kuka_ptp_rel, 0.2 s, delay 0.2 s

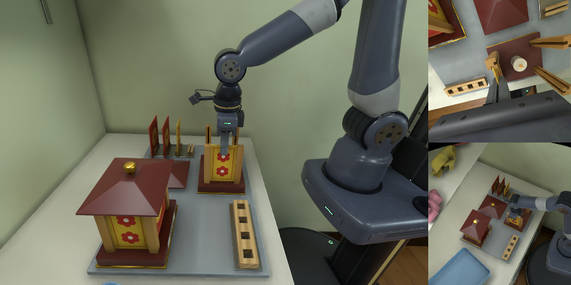R joints 8 25 98 0 57 1, 448 -50 158, 0 0 -100, -15 -99 0, 2. Torso joints 469. Base. Camera 563 449 477, -15 -85 -50, -99 15 4

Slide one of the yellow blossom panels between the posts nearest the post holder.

PTP_REL {A1 -0.05, A2 0.12, A3 -0.03, A4 0.00, A5 -0.09, A6 0.05}
GRIP(0.3)
